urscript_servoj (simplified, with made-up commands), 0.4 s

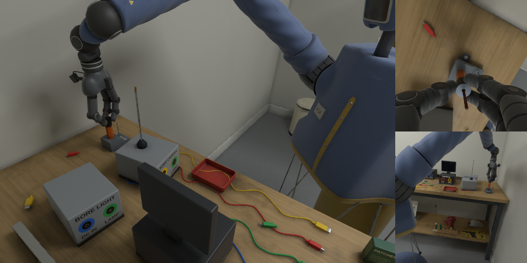R joints 132 3 -146 73 -56 54 -94, 920 -84 125, -3 -6 -100, -38 -92 7, 10, tips 0 -17 176, 15 13 177, -15 17 178. Torso joints 467. Base. Camera 715 666 552, -13 -83 -55, -99 13 3
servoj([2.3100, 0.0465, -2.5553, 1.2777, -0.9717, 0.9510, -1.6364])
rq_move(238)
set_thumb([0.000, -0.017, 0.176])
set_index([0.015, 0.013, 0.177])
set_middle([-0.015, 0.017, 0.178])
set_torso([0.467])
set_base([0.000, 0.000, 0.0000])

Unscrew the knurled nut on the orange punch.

servoj([2.3410, 0.0649, -2.5621, 1.3433, -0.8953, 0.8981, -2.3250])
rq_move(255)
set_thumb([0.000, -0.006, 0.171])
set_index([0.015, 0.006, 0.174])
set_middle([-0.015, 0.006, 0.174])
set_base([0.000, 0.000, -0.0003])
